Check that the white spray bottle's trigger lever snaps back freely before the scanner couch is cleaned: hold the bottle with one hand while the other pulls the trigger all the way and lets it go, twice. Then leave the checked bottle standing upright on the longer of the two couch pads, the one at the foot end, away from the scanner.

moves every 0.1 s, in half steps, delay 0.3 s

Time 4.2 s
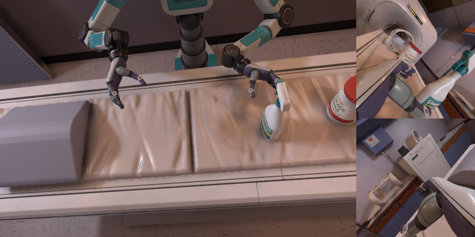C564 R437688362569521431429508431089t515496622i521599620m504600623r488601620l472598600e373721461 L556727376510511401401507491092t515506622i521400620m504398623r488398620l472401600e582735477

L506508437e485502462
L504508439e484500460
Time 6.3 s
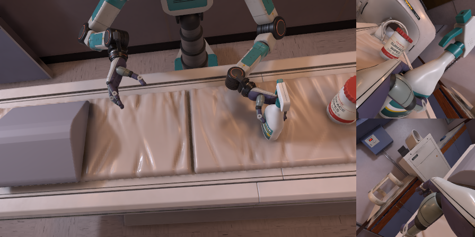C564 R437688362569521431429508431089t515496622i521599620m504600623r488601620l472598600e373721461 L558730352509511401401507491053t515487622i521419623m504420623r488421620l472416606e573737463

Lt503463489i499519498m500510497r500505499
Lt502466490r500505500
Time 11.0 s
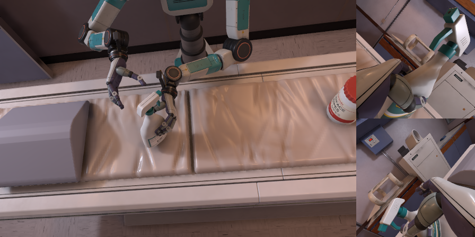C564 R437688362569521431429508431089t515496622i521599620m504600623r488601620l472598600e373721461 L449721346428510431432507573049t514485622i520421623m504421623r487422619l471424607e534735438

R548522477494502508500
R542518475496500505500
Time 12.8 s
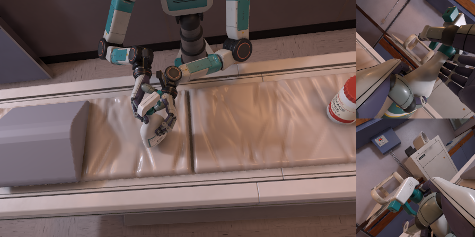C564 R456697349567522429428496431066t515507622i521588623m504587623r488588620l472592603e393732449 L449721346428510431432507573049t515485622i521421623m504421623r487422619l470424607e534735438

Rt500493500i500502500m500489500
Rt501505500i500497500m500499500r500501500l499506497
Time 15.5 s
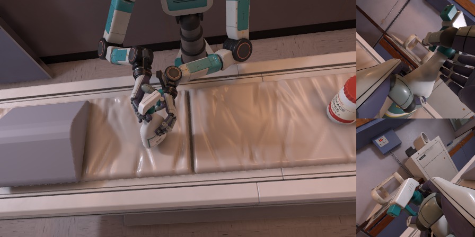C564 R456697349567522429428495431046t513515621i521578623m504575623r488583619l472600599e393732449 L449721346428510431432508573049t514485622i521421623m503421623r487422620l472424607e534735438

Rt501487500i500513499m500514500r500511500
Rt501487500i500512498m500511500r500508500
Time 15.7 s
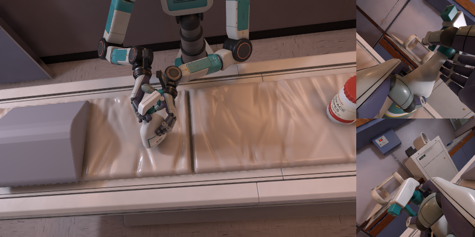C564 R456697349567522429428496431051t514513622i521581623m504578623r488586619l472600599e393732449 L449721346428510431432508573049t514485622i521421623m503421623r487422620l472424607e534735438

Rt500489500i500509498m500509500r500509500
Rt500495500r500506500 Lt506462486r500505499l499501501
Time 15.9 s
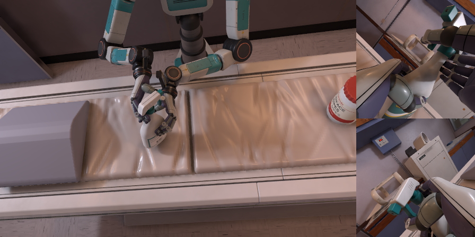C564 R456697349567522429428496431065t514508622i521587623m504588623r488594619l472601599e393732449 L449721346428510431432507573049t514485622i521421623m503421623r487422620l472424607e534735438

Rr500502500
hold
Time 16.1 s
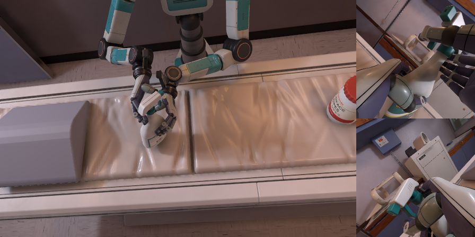C564 R456696349567522429428496431081t515499622i521595622m504595623r488599619l472601599e393732449 L449721346428510431432507573049t514485622i521421623m503421623r487422620l472424607e534735438

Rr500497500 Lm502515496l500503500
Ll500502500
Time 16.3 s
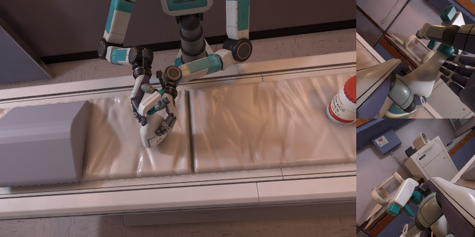C564 R456696349567522429428496431087t515496622i522598621m504599623r487604619l472601599e393732449 L449721346428510431432507573049t515485622i521421623m503421623r487422620l471424608e534735438

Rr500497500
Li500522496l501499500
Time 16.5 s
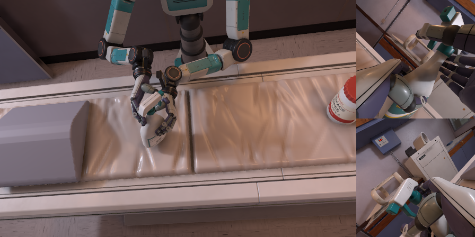C564 R456697349567522429428496431088t515496622i522598621m504599623r488603619l472601599e393732449 L449721346428510431432507573049t515485622i520421623m503421623r487423619l471425608e534735438

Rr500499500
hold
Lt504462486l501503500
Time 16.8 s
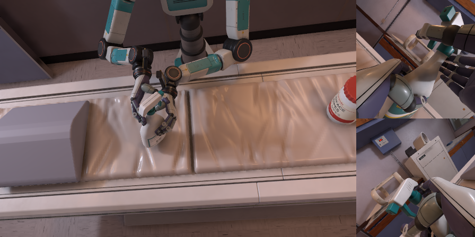C564 R456697349567522429428496431088t515496622i522598621m504599623r488600619l472601599e393732449 L449721346428510431432507573049t516485622i521421623m504421623r487423619l471425608e534735438

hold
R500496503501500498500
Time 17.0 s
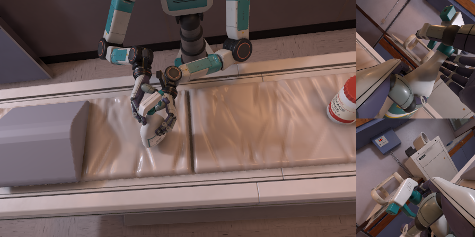C564 R456697349567522429428496431088t515496622i522598621m504599623r488599620l472601599e393732449 L449721346428510431432507573049t516485622i521421623m504421623r487423619l471424608e534735438

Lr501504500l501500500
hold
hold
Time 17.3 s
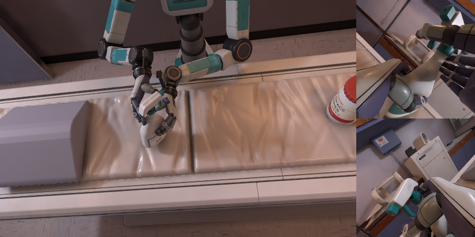C564 R456697349567522429428496431088t515496622i522598621m504599623r488599619l472601599e393732449 L449721346428510431432507573049t516485622i521421623m504422623r487423619l472426608e534735438

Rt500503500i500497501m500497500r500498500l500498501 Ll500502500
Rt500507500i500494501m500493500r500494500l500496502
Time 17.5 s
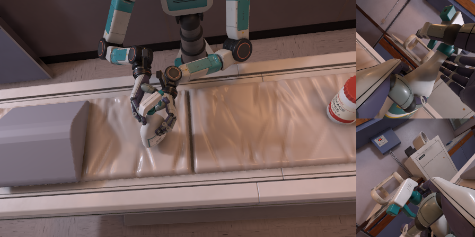C564 R455696349567522429428497431088t515496622i522598621m504599623r488599619l472601599e393732449 L449721346428510431432507573049t515485622i521421623m504421623r487422620l472425608e534735438

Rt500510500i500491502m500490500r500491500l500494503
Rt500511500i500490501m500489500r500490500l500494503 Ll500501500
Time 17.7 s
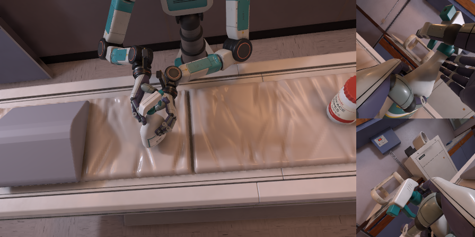C564 R455696349567522429428497431088t515496622i522598621m504599623r488599619l472601599e393732449 L449721346428510431432507573049t515485622i521421623m504421623r487422620l472425608e534735438

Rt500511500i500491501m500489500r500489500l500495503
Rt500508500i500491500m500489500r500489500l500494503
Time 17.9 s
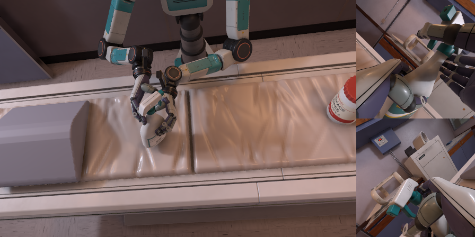C564 R455696349567522429428497431079t515500622i521594622m504594623r488595620l472598600e393732449 L449721346428510431432507573049t515485622i521421623m504421623r487422620l472425607e534735438

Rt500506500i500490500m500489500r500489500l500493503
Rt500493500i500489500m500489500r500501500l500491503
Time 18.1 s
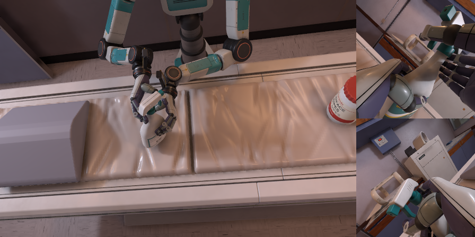C564 R455696349567522429428497431069t515506622i521589623m504589623r488590620l472595602e393732449 L449721346428510431432507573049t515485622i521421623m504421623r487422620l472425607e534735438

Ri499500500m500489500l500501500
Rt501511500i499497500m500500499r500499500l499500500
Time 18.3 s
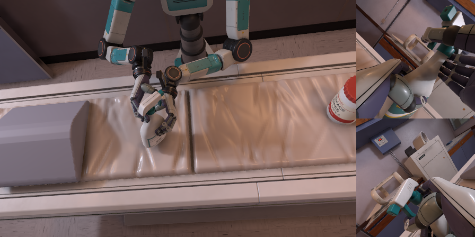C564 R455696349567522429428497431057t515511622i521583623m504582623r488585620l472592603e393732449 L449721346428510431432507573049t515485622i521421623m504421623r487422620l472425607e534735438

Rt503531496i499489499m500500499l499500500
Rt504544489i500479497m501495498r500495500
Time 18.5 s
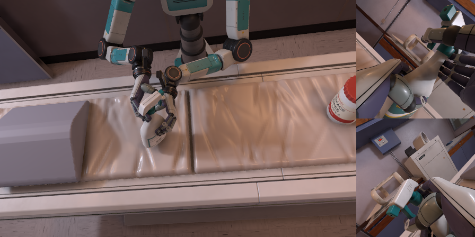C564 R455696349567522429428496431055t514506622i521576623m504575623r488583620l473587605e393732449 L449721346428510431432507573049t515485622i521421623m504421623r487422620l472425607e534735438

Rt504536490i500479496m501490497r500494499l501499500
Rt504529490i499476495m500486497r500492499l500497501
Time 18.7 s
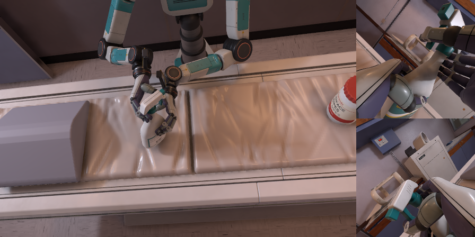C564 R455696349567522429428496431055t514506622i521578623m504574623r488585620l472589604e393732449 L449721346428510431432507573049t515485622i521421623m504421623r487422620l472425607e534735438

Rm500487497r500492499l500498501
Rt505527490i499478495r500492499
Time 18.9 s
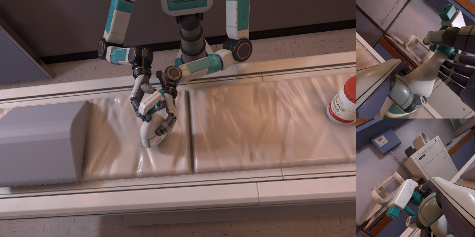C564 R455696349567522429428496431037t514523621i521575623m504574623r488582620l472588605e393732449 L449721346428510431432507573049t515485622i521421623m504421623r488422620l472425607e534735438

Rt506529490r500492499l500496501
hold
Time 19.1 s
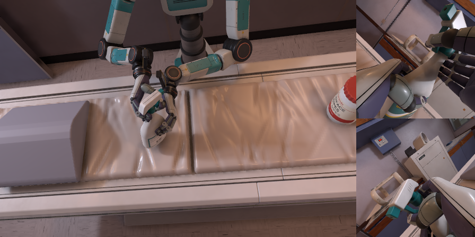C564 R455696349567522429427496431035t513522621i521572623m504572622r488580619l472588605e393732449 L449721346428510431431508572049t515485622i521421623m504421623r488422620l472425607e534735438

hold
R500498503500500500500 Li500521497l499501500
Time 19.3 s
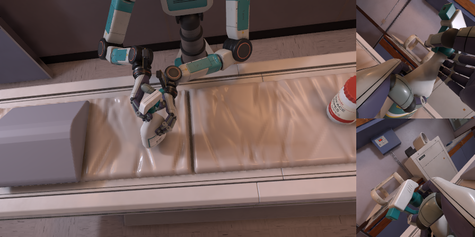C564 R455696349567522429428496431035t513521621i521571623m504571622r488579619l473586605e393732449 L449721347428510431432508572049t515485622i521421623m504421623r488422620l472425607e534735438

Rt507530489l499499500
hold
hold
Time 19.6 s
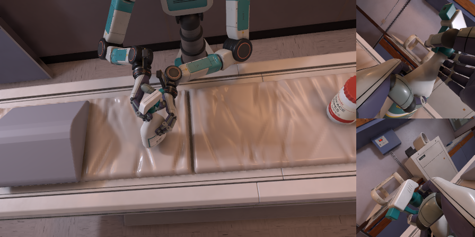C564 R455696349567522429428495431035t513520621i521571622m504570622r488578619l473586605e393732449 L449721347428510431432508573049t515485622i521421623m504421623r488422620l472425607e534735438

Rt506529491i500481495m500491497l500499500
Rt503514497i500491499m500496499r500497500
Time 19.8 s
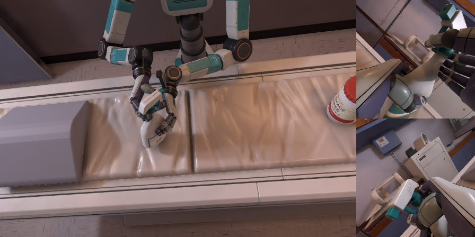C564 R455696349566522428428495431035t514521621i521571622m504570622r488578619l472586605e393732449 L449721347428510431432508573049t515485622i521421623m504421623r488422620l471425607e534735438

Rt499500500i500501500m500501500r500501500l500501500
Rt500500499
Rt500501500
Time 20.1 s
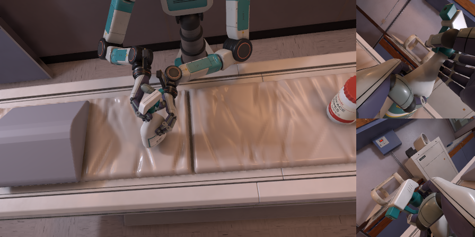C564 R455696349566522428428495431035t514520621i521571622m504570622r488578619l472586605e393732449 L449721347428510431432508573049t515485622i521421623m504421623r488422620l471425607e534735438

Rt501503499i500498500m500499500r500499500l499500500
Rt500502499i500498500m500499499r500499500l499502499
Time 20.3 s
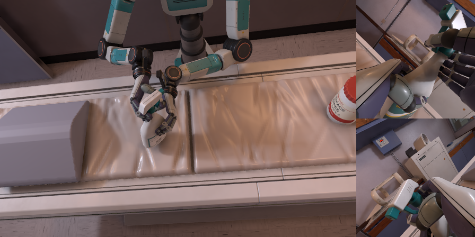C564 R455696349566522428428495431042t513517622i521574623m504573623r488580619l472587605e393732449 L449721346428510431432507573049t515485622i521421623m504421623r488422620l471425607e534735438

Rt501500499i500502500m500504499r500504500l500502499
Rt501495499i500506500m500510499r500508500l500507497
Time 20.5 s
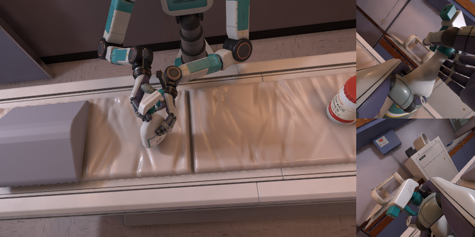C564 R455696349567522429428495431045t513515622i521576623m504574623r488581619l472588605e393732449 L449721346428510431432507573049t515485622i521421623m504421623r488422620l471425607e534735438

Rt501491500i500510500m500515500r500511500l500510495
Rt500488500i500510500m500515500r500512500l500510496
